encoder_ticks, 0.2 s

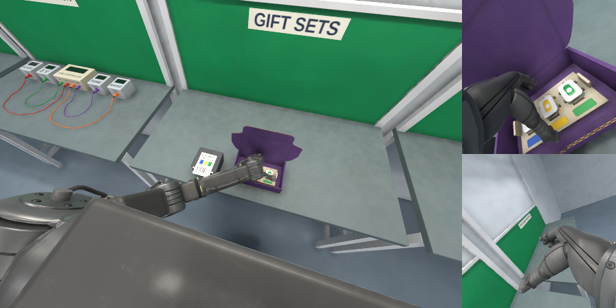R joints 54 122 -36 143 45 -71 162, 395 -468 605, 93 -5 -37, -5 -100 2, 81, tips 13 -10 103, 18 89 104, 3 90 105, -11 90 102, -24 88 86. L joints 23 10 -56 78 -7 -59 62, 503 4 45, 3 -6 -100, -100 -1 -3, 81, tips 13 15 101, 18 -93 102, 3 -94 103, -10 -94 100, -23 -92 83. Torso joints 888. Base. Head 17 57. Camera 119 18 744, 51 16 -84, 29 -96 0
2665,3439,1634,3674,2563,1238,3889,81,13,-10,103,18,89,104,3,90,105,-11,90,102,-24,88,86,2313,2163,1407,2938,1966,1373,2758,81,13,15,101,18,-93,102,3,-94,103,-10,-94,100,-23,-92,83,888,0,0,2048,2241,2701

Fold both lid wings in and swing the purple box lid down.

2665,3439,1635,3675,2564,1238,3889,81,13,-10,103,18,89,104,3,90,105,-11,90,102,-24,88,86,2296,2242,1442,3140,2021,1268,2724,81,13,15,101,18,-93,102,3,-94,103,-10,-94,100,-23,-91,84,888,0,0,2048,2240,2701
